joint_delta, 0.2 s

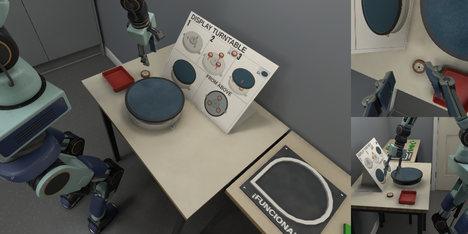R joints 17 25 -4 126 44 16 18, 478 -119 142, 33 5 -94, -93 -16 -34, 61. Torso joints 368. Base. Camera -123 -563 696, 55 27 -79, 52 -85 8

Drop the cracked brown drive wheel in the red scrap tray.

R352557401425356569714500 B500500500
